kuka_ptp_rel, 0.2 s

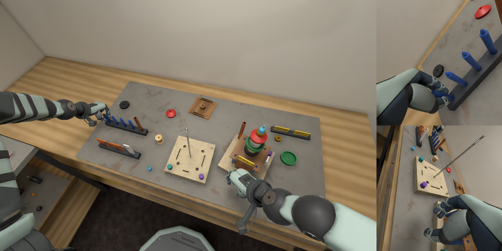R joints 130 55 45 139 35 13 -61, 390 -143 92, 0 0 -100, 71 71 0, 32, tips 13 17 105, 20 62 105, 5 62 105, -8 34 55. L joints 135 31 -25 95 -20 -2 -33, 524 450 63, 0 1 -100, -100 0 0, 4, tips 13 -30 104, 20 -45 105, 5 -48 105, -8 -34 53. Torso joints 679. Base. Camera 219 -87 675, 50 23 -83, 32 -94 -7

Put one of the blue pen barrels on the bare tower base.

L: GRIP(0.0)
L: SET_index({index_x -0.4, index_y 1.2, index_z 0.0})
L: SET_middle({middle_x 0.1, middle_y 1.0, middle_z 0.5})
L: SET_ring({ring_x 0.0, ring_y -0.1, ring_z -1.3})
